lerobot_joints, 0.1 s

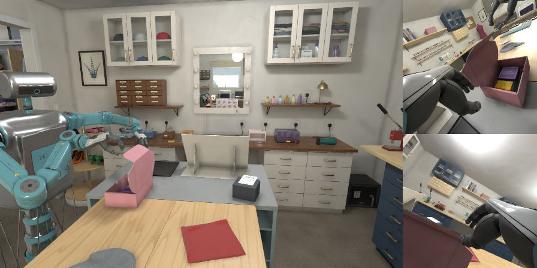R joints 59 17 -64 129 -19 -97 74, 504 -20 280, 72 19 -67, 69 -16 70, 30, tips 15 24 125, 21 70 125, 4 69 125. L joints 70 80 -70 109 112 -37 -17, 480 288 175, 9 -36 -93, -79 54 -28, 33, tips 16 -23 124, 21 -71 125, 4 -73 125. Torso joints 347. Base. Camera 1005 -979 585, -12 97 -22, 99 12 -1
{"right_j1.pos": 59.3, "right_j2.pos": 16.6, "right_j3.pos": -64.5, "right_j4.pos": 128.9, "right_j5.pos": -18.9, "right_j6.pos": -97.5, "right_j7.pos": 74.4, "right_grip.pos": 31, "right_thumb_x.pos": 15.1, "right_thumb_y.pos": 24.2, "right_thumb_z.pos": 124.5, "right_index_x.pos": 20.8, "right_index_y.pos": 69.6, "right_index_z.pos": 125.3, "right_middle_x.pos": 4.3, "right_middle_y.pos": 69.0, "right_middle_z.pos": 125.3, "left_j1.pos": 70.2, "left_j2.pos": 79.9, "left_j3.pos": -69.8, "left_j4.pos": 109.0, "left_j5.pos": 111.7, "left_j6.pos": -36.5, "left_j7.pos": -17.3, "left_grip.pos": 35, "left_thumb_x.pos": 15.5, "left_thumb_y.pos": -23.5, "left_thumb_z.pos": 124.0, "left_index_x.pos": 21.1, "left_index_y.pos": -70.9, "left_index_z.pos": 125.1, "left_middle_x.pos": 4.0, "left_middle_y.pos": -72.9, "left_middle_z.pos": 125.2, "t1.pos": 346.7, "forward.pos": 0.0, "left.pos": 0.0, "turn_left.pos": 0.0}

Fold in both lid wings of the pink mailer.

{"right_j1.pos": 56.4, "right_j2.pos": 21.8, "right_j3.pos": -55.7, "right_j4.pos": 131.9, "right_j5.pos": -8.3, "right_j6.pos": -93.9, "right_j7.pos": 77.1, "right_grip.pos": 31, "right_thumb_x.pos": 15.3, "right_thumb_y.pos": 24.1, "right_thumb_z.pos": 124.5, "right_index_x.pos": 20.8, "right_index_y.pos": 69.6, "right_index_z.pos": 125.2, "right_middle_x.pos": 4.3, "right_middle_y.pos": 69.1, "right_middle_z.pos": 125.3, "left_j1.pos": 69.9, "left_j2.pos": 79.2, "left_j3.pos": -70.2, "left_j4.pos": 106.9, "left_j5.pos": 113.0, "left_j6.pos": -34.2, "left_j7.pos": -10.3, "left_grip.pos": 27, "left_thumb_x.pos": 15.5, "left_thumb_y.pos": -28.5, "left_thumb_z.pos": 123.0, "left_index_x.pos": 21.1, "left_index_y.pos": -65.9, "left_index_z.pos": 124.1, "left_middle_x.pos": 4.0, "left_middle_y.pos": -69.9, "left_middle_z.pos": 124.2, "t1.pos": 347.6, "forward.pos": 0.0, "left.pos": 0.0, "turn_left.pos": 0.0}
